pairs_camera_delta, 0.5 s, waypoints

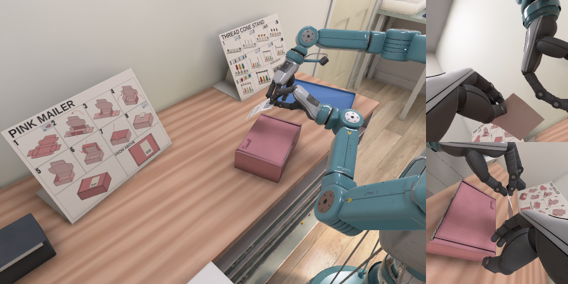R 239 -151 1017, 0 76 65, -79 40 -46, 32, tips 15 23 125, 21 70 125, 4 70 125. L 197 -128 902, -78 8 62, 41 81 42, 0, tips 16 -42 123, 21 -52 124, 4 -52 124. Base. Camera 698, 0 -76 -65

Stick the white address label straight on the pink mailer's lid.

R: position x=-1 y=+1 z=+0 rotation rx=-0.8 ry=-0.2 rz=+0.2 grip=+1 thumb thumb_x=+0 thumb_y=+0 thumb_z=+0 index index_x=+0 index_y=+0 index_z=+0 middle middle_x=+0 middle_y=-1 middle_z=+0 | L: position x=+2 y=+5 z=+3 thumb thumb_x=+5 thumb_y=-22 thumb_z=-11 index index_x=-2 index_y=+14 index_z=-6 middle middle_x=+1 middle_y=+8 middle_z=-4
